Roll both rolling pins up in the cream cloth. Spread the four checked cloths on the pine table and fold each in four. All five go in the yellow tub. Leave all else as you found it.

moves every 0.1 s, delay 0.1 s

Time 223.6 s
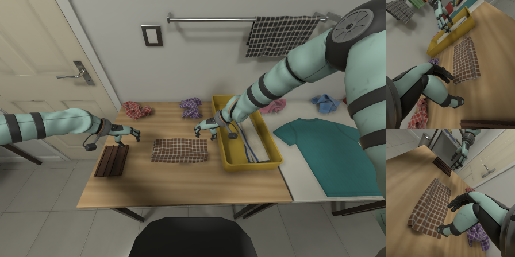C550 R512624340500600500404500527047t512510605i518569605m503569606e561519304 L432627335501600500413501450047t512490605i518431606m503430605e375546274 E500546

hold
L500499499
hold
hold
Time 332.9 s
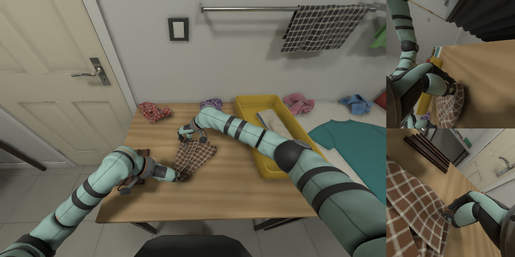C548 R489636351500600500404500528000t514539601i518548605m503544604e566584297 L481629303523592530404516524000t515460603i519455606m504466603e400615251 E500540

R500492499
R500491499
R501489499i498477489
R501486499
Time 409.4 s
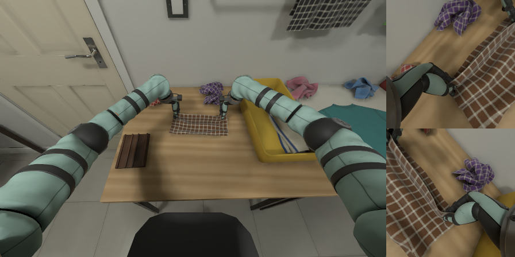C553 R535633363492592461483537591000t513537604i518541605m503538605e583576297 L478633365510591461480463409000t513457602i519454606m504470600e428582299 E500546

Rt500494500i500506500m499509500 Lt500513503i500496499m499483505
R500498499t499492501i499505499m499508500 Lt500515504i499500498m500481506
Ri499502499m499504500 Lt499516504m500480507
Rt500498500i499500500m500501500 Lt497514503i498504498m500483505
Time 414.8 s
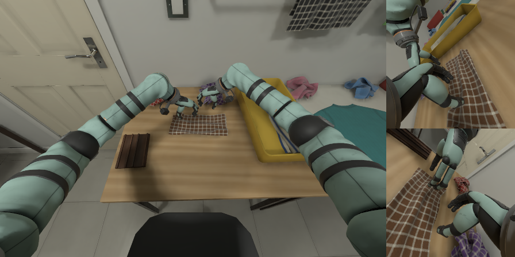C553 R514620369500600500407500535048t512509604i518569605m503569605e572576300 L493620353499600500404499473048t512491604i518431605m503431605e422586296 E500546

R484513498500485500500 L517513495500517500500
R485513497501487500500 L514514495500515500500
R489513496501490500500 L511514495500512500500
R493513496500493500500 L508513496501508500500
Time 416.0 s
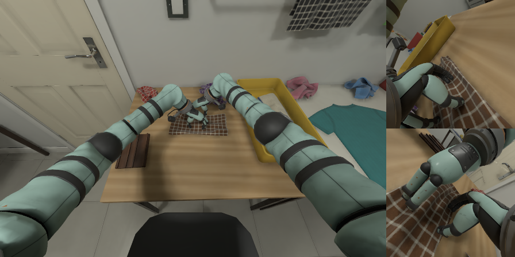C553 R505634368500600500400500506048t512509604i518569605m503569605e550575302 L503635350499600500400499506048t512491604i518431605m503431605e436589296 E500546

R501498497
hold
L500499498
R501498496 L500499496
R501498495 L499498494
R501499495 L499498493
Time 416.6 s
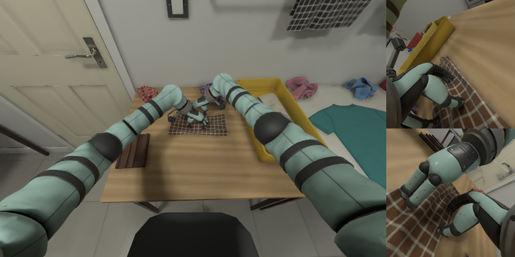C553 R505635368500600500400500506048t512509604i518569605m503569605e550575302 L503635349499600500400499506048t512491604i518431605m503431605e435589296 E500546

R501499495 L500499493
R501500495 L499500493
R501500496 L499500493
R501500497 L500501494
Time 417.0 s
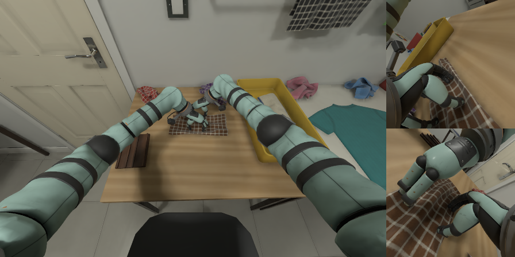C553 R505635367500600500400500506048t512509604i518569605m503569605e552577301 L503635347499600500400499506048t512491604i518431605m503431605e433591295 E500546

R500500497 L500501495
R500499496 L500501495
L500501496
hold
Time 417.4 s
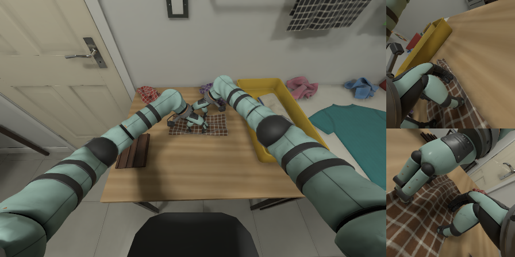C553 R505636367500600500400500506048t512509604i518569605m503569605e553578301 L503636345499600500400499506048t512491604i518431605m503431605e432592294 E500546

R501499498
hold
hold
hold
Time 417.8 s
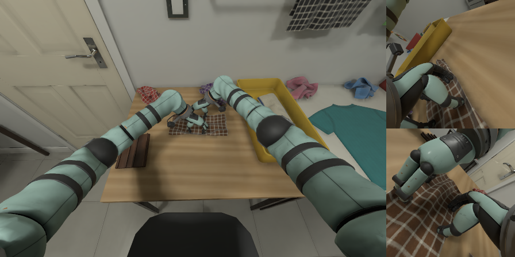C553 R505636367500600500400500506048t512509604i518569605m503570605e552578301 L503636344500600500400500506048t512491604i518431605m503431605e432592294 E500546

Rm500501501 Li500499501
R500499497 L500500499
R500500497t500503500i500498500m500500501 L500501499t500497500i500502500m500501500
Rt501508500i500495500m500498500 Lt501491500i500505500m500503500
Rt501512499i499492500m500497500 Lt501486499i500509499m500505499
R501501498t501511499m501496500 Lt501487498i500509499m500505499
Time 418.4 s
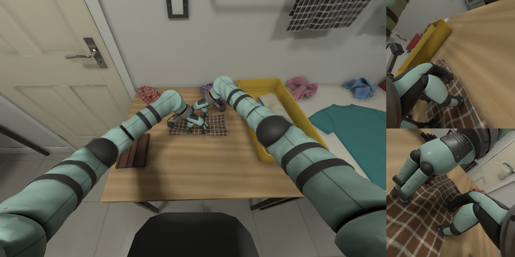C553 R505636367500600500400500506042t513513604i518566605m503569605e552578301 L503636345500600500400500506042t513487604i518432605m503432605e432593294 E500546

Rt500507500m500496500 L499502500t500493499m500504499
Rt500502500i500497500m500496500 Lt500498500i500504500m500504500
Lt500501501
Lt500502501i500501501
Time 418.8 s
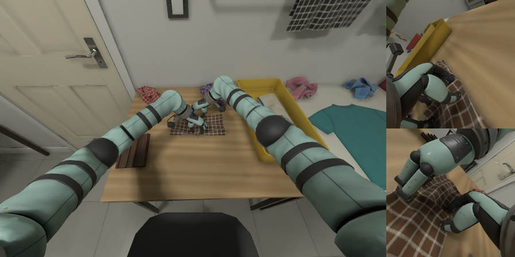C553 R505636367500600500400500506030t513520604i517561605m503564605e552577302 L503636345500600500400500506027t513478603i518439605m503437604e432593294 E500546

Rt500499500i500499500 Lt500503500m500500501
Rt499496500i500502500m500500501 Lt499505500i500498500m500498500
Rt499494501i500504501m500502501 Lt499507500i500496500m500496500
Rt499493501 Lt500507501i500496500m500496500
Ri500505500 L500501499i500495501
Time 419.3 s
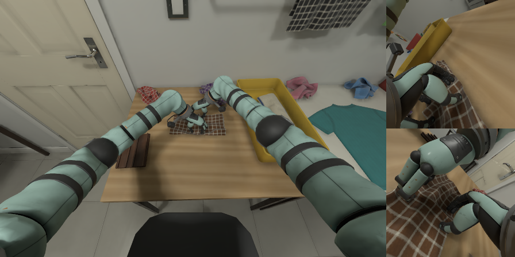C553 R505636367500600500400500506034t513517604i517562605m503564605e552577302 L503636345500600500400500506033t513483604i518438605m503436605e432593294 E500546

Rt500495500m500502500 Lt500505501m500497501
Ri501505500m500503500 Li500495500
Rt500496500 Lt500503500m500499500
Rt500503500i500499500m500500501 Lt500499500i500499500m500502500
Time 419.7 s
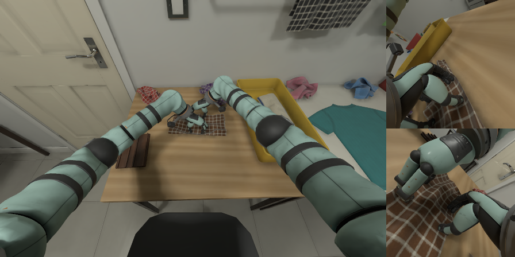C553 R505636367500600500400500506040t512513604i518566605m503565605e552577302 L503636345500600500400500506040t512487605i517435605m503434605e432593294 E500546

R500501497t501510499i500494499m500497500 Lt500496499i500503500m500501500
Rt501516498i500490499m500495500 Lt501490499i500507500m500502500
Rt501518496i500489498m500494499 Lt501484497i500510498m500504499
Rt501517496i500489498m500493499 Lt502478495i500515497m500507499
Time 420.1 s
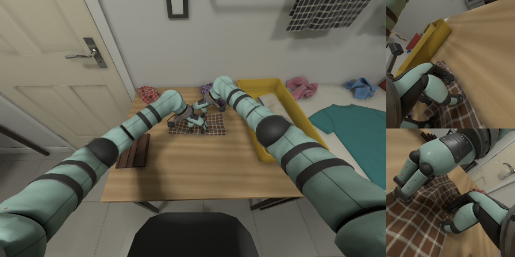C553 R505636367500600500400500506026t513522603i518560605m503562605e552578302 L503636345500600500400500506033t513482604i517437605m503436605e432593294 E500546

Rt501508498i500494499 Lt501482495i500514497m500507499
Rt500502500m500496500 Li500510498m500506499
R501501497t499497502i500501501m500498501 L500501499t500497500i500505500m500504500
Rt499495502i500502501 Lt500503502i500501501
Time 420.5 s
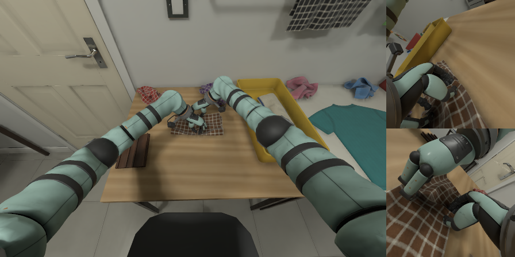C553 R505637367500600500400500506010t514532601i518552603m503557603e552578301 L503637345500600500400500506005t514464600i517450603m504444603e432593294 E500546

Lt500505502i500499501m500500501
Rt500496501i500502501 Lt500505502i500498501
Rt500495501i500503501m500500501 L499502500t499507502i500496501m500498501
Rt499493501i500504501m500501501 Lt499510503i500493502m500497502
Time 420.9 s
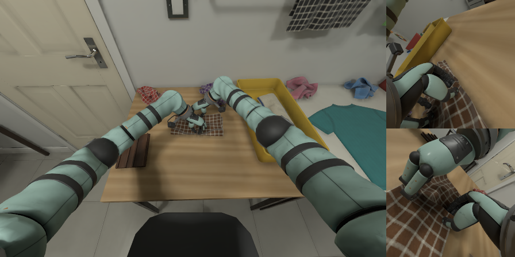C553 R505637367500600500400500506013t513529603i518553604m503556604e552578301 L503637345500600500400500506008t513468602i517450603m504445604e432593294 E500546

Rt499493501i500505501 L500501499t499510502i500492502
Rt500493501m500502501 Lt500510502i501492502
Rt500494502i500505502 Lt500509501i501493501m500497501
Rt500499501i500502501m500501501 Lt500505501i501496501m500499501
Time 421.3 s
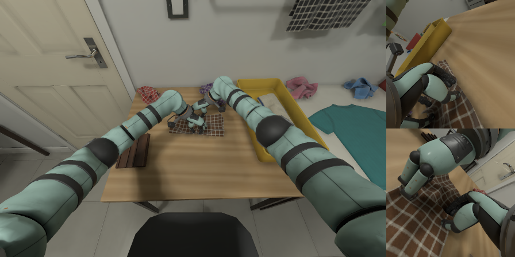C553 R505636367500600500400500506020t513523603i518555604m503557604e552578302 L503636345500600500400500506020t513477604i518445605m504444605e432593295 E500546

Rt501507499i500497499m500499500 Lt500503501m500500501
R501502498t501515496i500492498m500495499 L499502500t500497500i500500501
Rt501515496i500491498 Lt501491498i499504499m500501499
Rt501509497 Lt501486497i499507498m500503499
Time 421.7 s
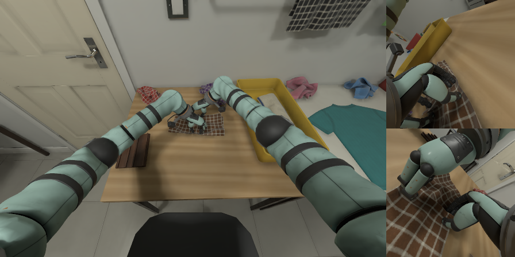C553 R505637367500600500400500506009t513531602i518551604m503555604e552578302 L503636345500600500400500506022t513478604i518444605m504444605e432593295 E500546

Rt500503500i500499500 L500501499t501490498i500505499
Rt500503499i500498499m500498500 L500501499t501489497i500507498m500504499
Lt501489496i500508498m500505499
R501501497t500509497i500494498m501495499 Lt501486494i500510496m500506498
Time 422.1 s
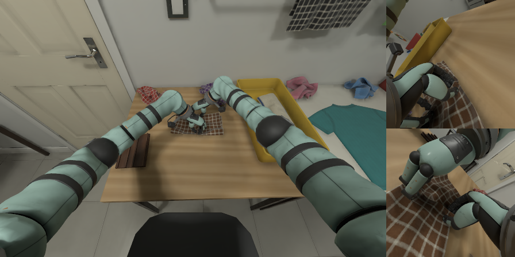C553 R505637367500600500400500506005t514533602i518549603m503553604e552578301 L503637345500600500400500506004t514466602i517451603m504448604e432593294 E500546

Rt500512496i500492498m501494499 Li500508497
Rt501512495i499492497 L500501499t501489496i499507498
Lt501492497i499506499m500502500
Rt500508497i499494498 Lt501494498i499505499
Rt500506498i500495499m500498500 L499502500t500496499i500503499
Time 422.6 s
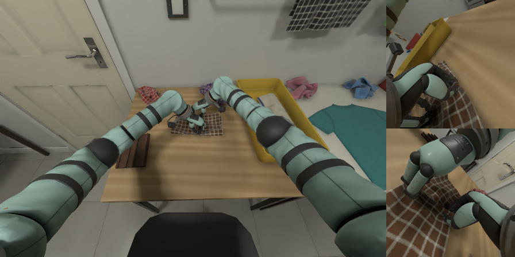C553 R505637367500600500400500506001t514535602i517548603m504550603e552578301 L503637345500600500400500506001t513465602i517452604m504450604e432593294 E500546

Rt500512495i500491497m500496499 Lt501493498i500505499m500503500
R501502498t501513495
Rt502521489i500485493m500492497 L500502499t502485493i500510496m500505498
Rt502523488i499484493 Lt502481491i499513495m500507498
R501501497t502524487i498483492m500491497 Lt503475486i499516492m500509496
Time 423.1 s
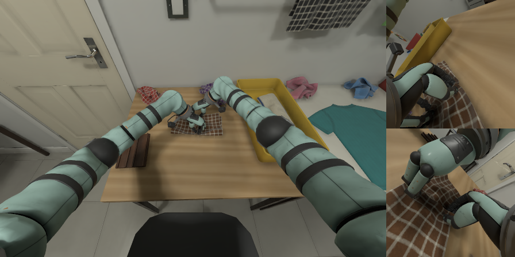C553 R505637367500600500400500506000t515535602i520548604m504549604e552578302 L503637345500600500400500506000t513465602i518453604m503452604e432593295 E500546

Rt502525486i497482492 Lt503474485i499517491
R501502498 L499502500t504473485i499518491m501509496
Rt502526485i498481491m500492496
Ri499480490m501492496
R501502499500500499500 Lt503473485i498519491m500509496
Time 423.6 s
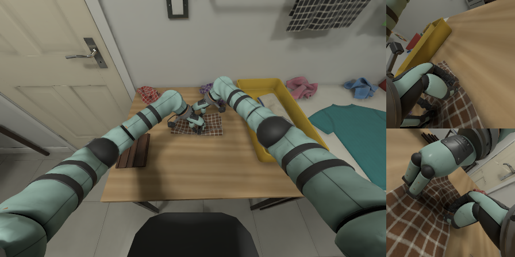C553 R505637367500600500400500506000t514535602i517548604m503547604e553578302 L503637345500600500400500506000t514465603i519453604m504453604e432593295 E500546

Rm501492496 L500502499i497519491
R501502498
Lt504472484i499520490
Lm501509495
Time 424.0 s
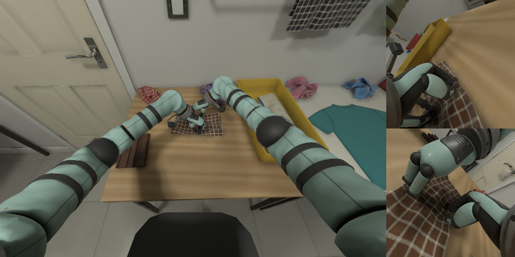C553 R505637367500600500400500506000t515535602i518548604m504547603e552578302 L503637345500600500400500506000t514465603i518453604m503453604e433593295 E500546

hold
R501501498 L499501499
R501500498 L499500499
hold
R501498498 L500498499
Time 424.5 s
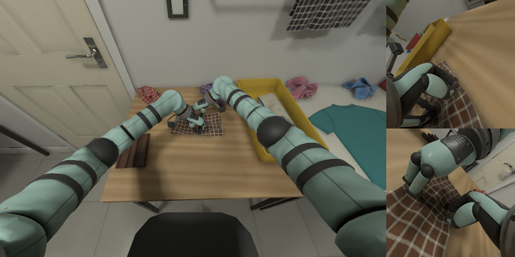C553 R505636367500600500400500506000t515535602i518548604m504547603e553578301 L503636345500600500400500506000t514464603i518452604m504454604e432593294 E500546

R501497498 L500497499
R501496498 L500495499
R501493497 L500493499
R500490497 L500491499
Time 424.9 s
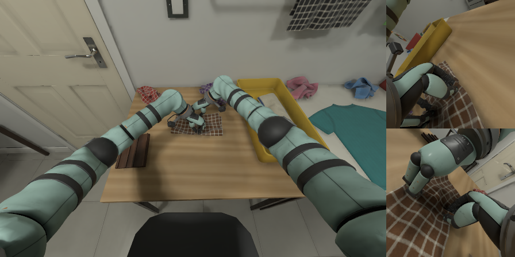C553 R505636366500600500400500506000t515536602i518548604m504547603e554578301 L503636344499600500400499506000t514464603i518452605m504454604e432592294 E500546

R500489497m500492496 L500489499
R500487498 L500487499
R501485498 L500485499
R501482498t503527485 L500482499
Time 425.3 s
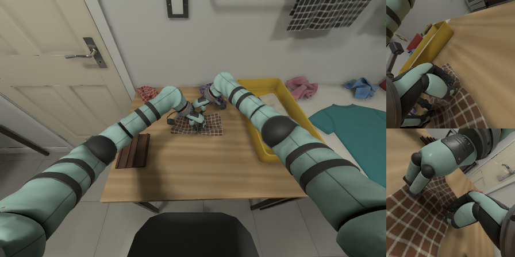C553 R505631366501600500400501506000t515536602i518548604m504547603e556578301 L503631344499600500400499506000t514464603i518452605m504454604e431591295 E500546

R500479498 L500479498
R500482498 L500483498
R500490497m500491496 L499491499
Ri499479490
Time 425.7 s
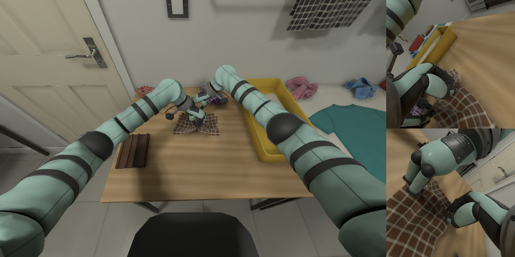C553 R505624366501600500400501506000t515536603i518549605m504547604e559576302 L503624344499600500400499506000t514464603i518452605m504454604e429587297 E500546

L500499499
Ri499478490
Rt503527484
Ri500478489
Rt503528484
hold
Rm502491496
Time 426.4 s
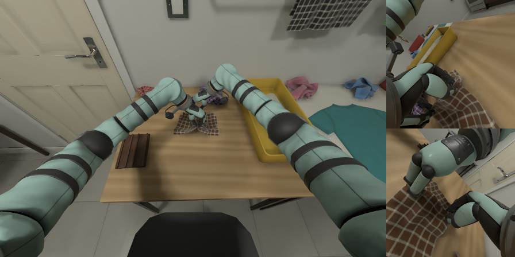C553 R505624366500600500400500506000t514535603i517548605m502546604e560576302 L503624344499600500400499506000t514464603i518452605m504454604e429587297 E500546

hold
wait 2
Ri499478489
hold
R500496498 L500496499
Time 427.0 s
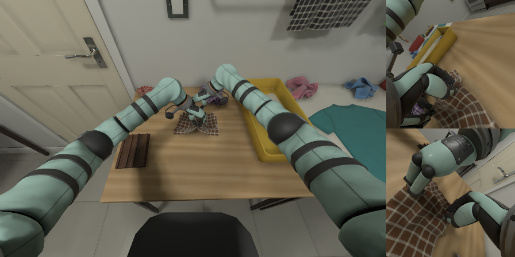C553 R505624366500600500400500506000t515535603i517548605m505546604e560576302 L503624344499600500400499506000t514464603i518452605m504454604e429587297 E500546

R500491498500499501500t502529483 L500491499
R499484498500499502500 L499485499
R498479498500499503500 L498479499500499502500
R497477498500499503500 L497476499
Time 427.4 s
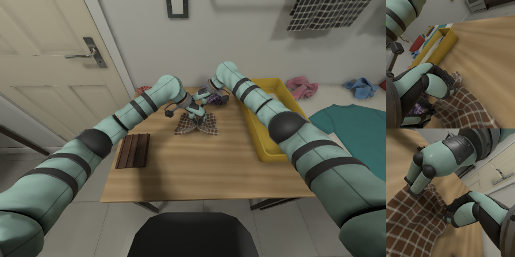C553 R505621366499600500400499505000t515535603i519548605m505546604e560575302 L503621344499600500400499506000t514464603i518452605m504454604e429586298 E500546

R496476498500499504500 L496476499500499502500
R495477498500500505500 L495477498500499503500
R493478497501500505500 L494478499500499504500
R492479497501500506500 L493479499500499504500
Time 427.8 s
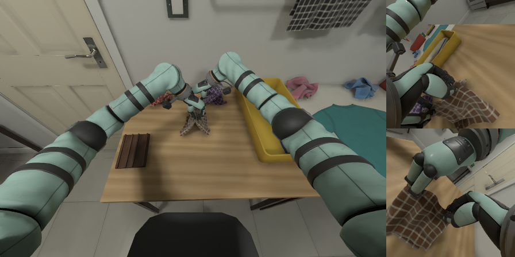C553 R503610366493600500400493504000t515535603i519548605m505546604e562572303 L501610344495600500400495504000t514464603i518452605m504454604e427580300 E500546

R489480498500500507500 L490480498500499505500
R487482498500500507500 L488482499500499505500
R489486498500500506500 L489486499500500504500
R492490498500500504500 L492491499500500503500
